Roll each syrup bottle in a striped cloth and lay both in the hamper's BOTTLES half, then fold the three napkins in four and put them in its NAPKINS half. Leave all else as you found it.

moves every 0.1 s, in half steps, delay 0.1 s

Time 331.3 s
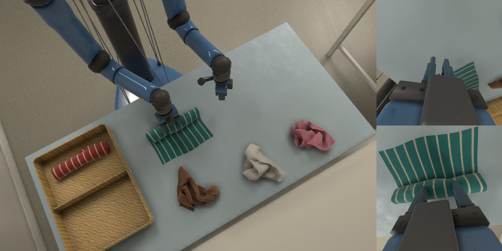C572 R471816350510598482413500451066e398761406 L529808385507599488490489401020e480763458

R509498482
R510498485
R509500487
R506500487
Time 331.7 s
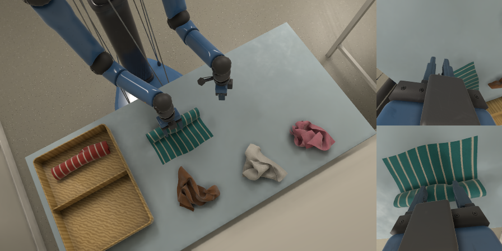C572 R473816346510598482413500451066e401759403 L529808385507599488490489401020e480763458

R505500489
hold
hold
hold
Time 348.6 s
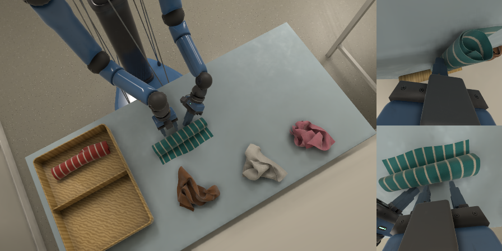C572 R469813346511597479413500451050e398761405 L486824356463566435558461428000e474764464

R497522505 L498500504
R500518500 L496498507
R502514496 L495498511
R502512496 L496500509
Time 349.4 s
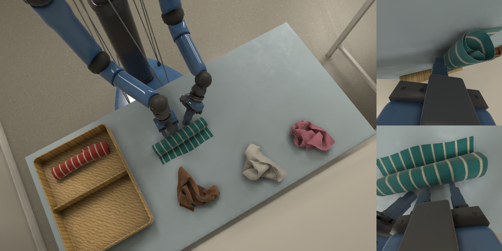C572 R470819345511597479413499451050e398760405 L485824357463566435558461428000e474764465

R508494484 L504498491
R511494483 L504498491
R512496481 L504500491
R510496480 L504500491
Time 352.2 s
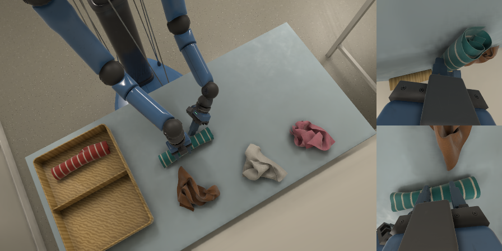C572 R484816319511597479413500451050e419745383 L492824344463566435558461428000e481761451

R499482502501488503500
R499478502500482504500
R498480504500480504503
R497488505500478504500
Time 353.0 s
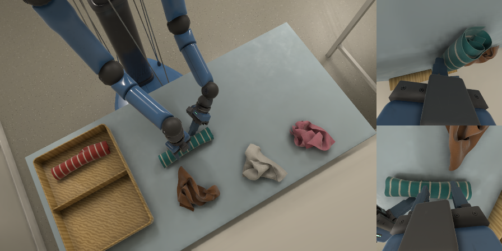C572 R484811320511598482435493425058e418745384 L492824344463566435558461428000e481761451

R498500508499468506503
R498500508501466507500
R497500510501466507503
R497500510499466506500
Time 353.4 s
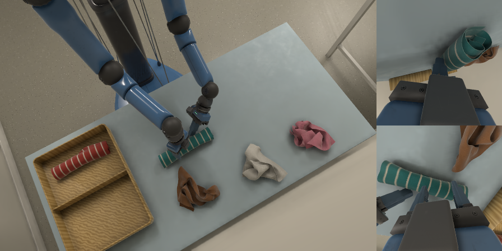C572 R483811322510598484454491412064e418745384 L492824344463566435558461428000e481761451

R497500510499464506500
R498498508499464506500
R500498509499464506505
R499500511499464506500
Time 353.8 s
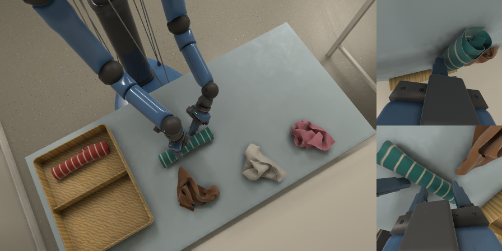C572 R483811324510599487483488402069e417746385 L492824344463566435558461428000e481761451

R497500510499466506503
R497500510501466507500
R498500508501468507500
R498500508500468504500
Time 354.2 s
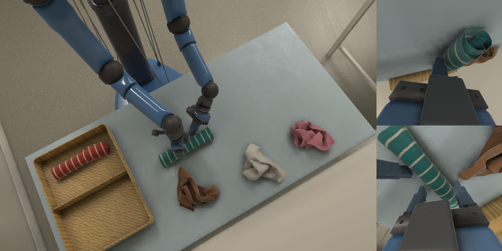C572 R482811326508599489507488401072e417746385 L492824344463566435558461428000e481761451

R498500508500470504505
R498500508499472506500
R499498506499472506503
R499500506500474504500
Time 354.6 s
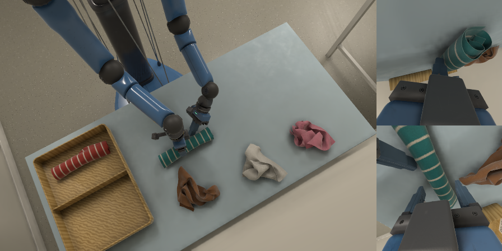C572 R482812328506599490530489405080e418746385 L492824344463566435558461428000e481761451

R500500504500478504500
R498500504498480504500
R499500502499482502500
R499508502
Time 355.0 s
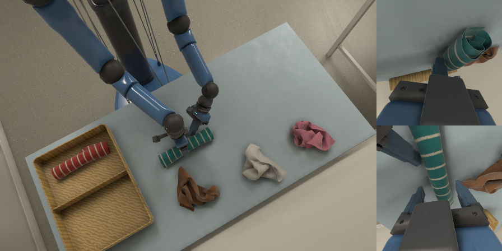C572 R482812329505599490546489412080e418746385 L492824344463566435558461428000e481761451

R500514500500496500503
R499524497
R500528496
R502530496
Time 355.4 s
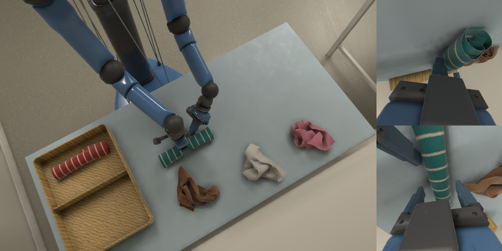C572 R482817328505599491549489413083e419745385 L492824344463566435558461428000e481761451

R501528498500502500497 L502498501
R501524498 L503494508
R501522498500500500494 L507488517
R500522500 L512484526
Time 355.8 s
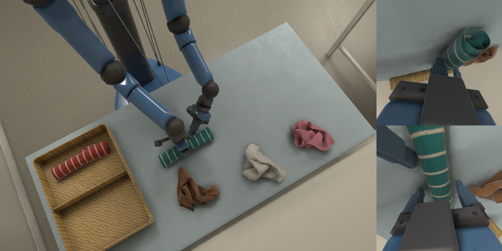C572 R482822328505599491548490413083e420744383 L493823345463566435558461428000e481761452

R500520500500500500494 L513480531
R501516498 L516478535
R501512498500500500460 L518476536
R500506500500500500460 L520478532
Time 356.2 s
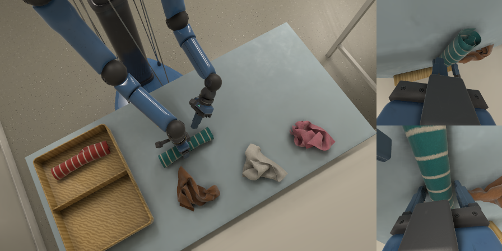C572 R482826327505599491548490413068e422742382 L496818352463566435558461428000e479763457

R500500500500500500460 L520478530501502498500
R500498500500500500490 L525480530504504493500
R500498500498500499490 L529484532509506487500
R500498500498500499490 L529486532512510481500
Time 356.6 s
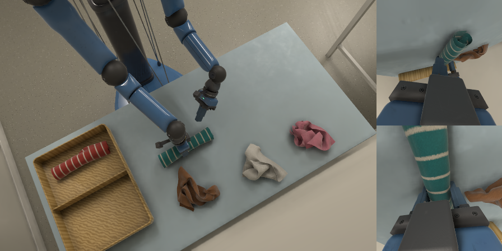C572 R482827327505599491548490413052e422741381 L501814359464569437555461426000e478764462

R500498500500500500500 L530486533513512478500
L530488533514512476500
L529488530512512477500
L524492523511510479500
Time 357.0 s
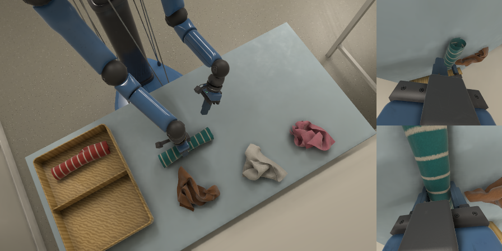C572 R482827327505599491548490413052e422741381 L508811367472580447541460418000e478764462

L518494518511508483500
L509496509
hold
hold
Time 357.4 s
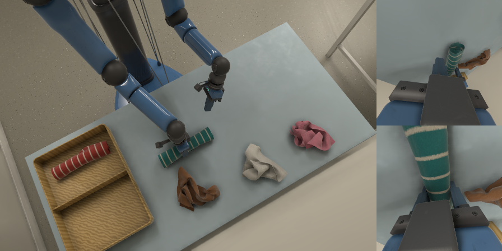C572 R482827327505599491548490413052e422741381 L511810370477585453534461414000e478764462

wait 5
R496476500
R489454504502500501500
R484438505 L499498502
R479428507502500501500
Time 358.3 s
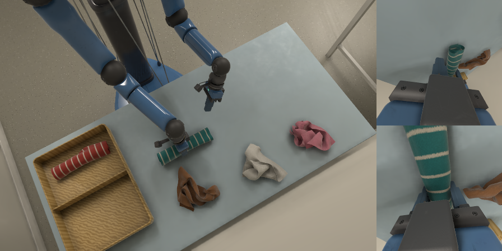C572 R481822327504600491548490413052e420744383 L511810369477585453534461414000e478764462

R466432505502500501500
R454444502504500502500
R441450497
R432452493
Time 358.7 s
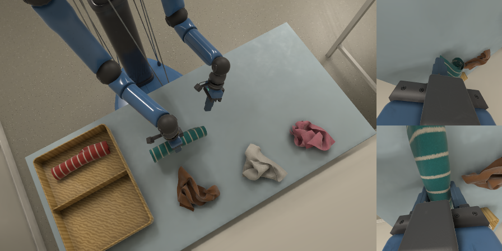C572 R474809328503600493548492413052e413749387 L511810370477585453534461414000e478764462

R427456490502500501500
R423460488504500502500
R422466485
R424476482502500501500
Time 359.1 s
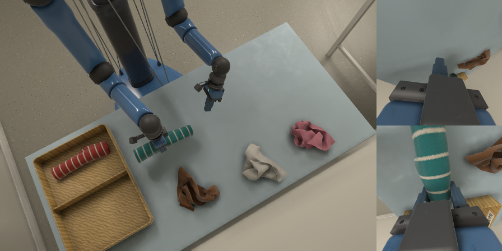C572 R458799326503600494549494413052e404754388 L511810370477585453534461414000e478764462

R422486477502500501500
R420494471
R415496464502500501500
R410496461
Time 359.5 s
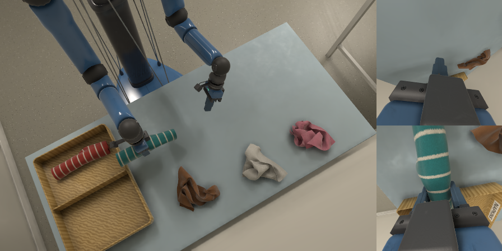C572 R441797321502600496549495413052e397756388 L511810370477585453534461414000e478764462

R407496462502500501500
R405496461501500503500
R403496458501500503500
R404496456502500501500
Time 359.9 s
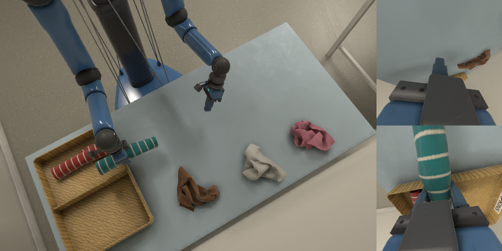C572 R418797311501600497549497413052e388756384 L511810370477585453534461414000e478764462

R405496457502500501500
R409496459
R413496459
R418496463502500501500
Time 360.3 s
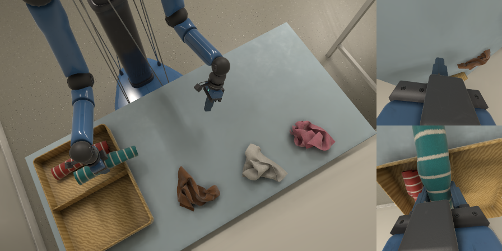C572 R397797301501600498549498413052e382754378 L511810370477585453534461414000e478764462

R425494467
R432494470501500503500
R442496473
R455498478
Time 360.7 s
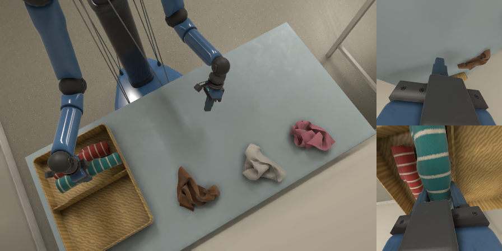C572 R383797294500600500549500413052e378751373 L511810370477585453534461414000e478764462

R470508485
R480520490
R487532495
R488538496
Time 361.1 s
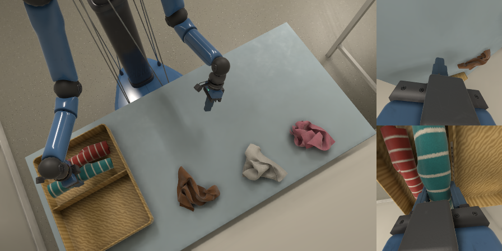C572 R375799290500600500549500413052e375749370 L511810370477585453534461414000e478764462

R491534496
R493526496
R496512498
R499500502
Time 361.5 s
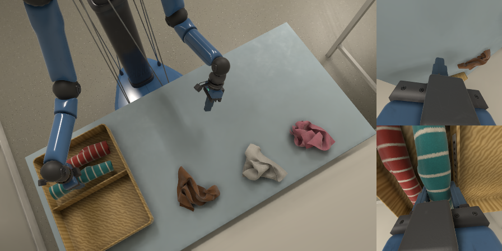C572 R373808289500600500549500413052e375749369 L511810370477585453534461414000e478764462

hold
hold
hold
hold
R500504500
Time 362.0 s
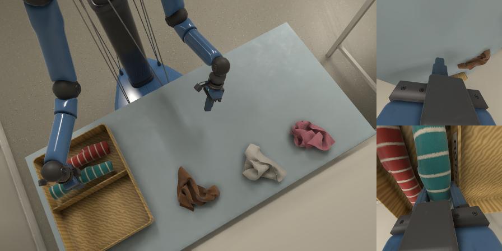C572 R373808289499600499549500413052e375749369 L511810370477585453534461414000e478764462

R501514498
R501520498501500498500
R503524499
R503524499
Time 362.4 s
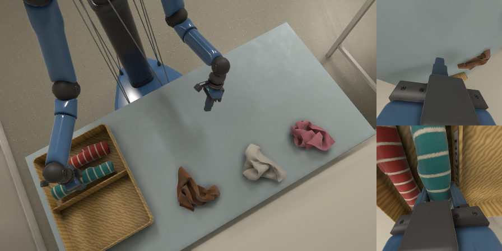C572 R373813288500600500549500413052e374748368 L511810370477585453534461414000e478764462

R500524500
R497520505502500501500
R495518511504500502500
R494516513504500502500
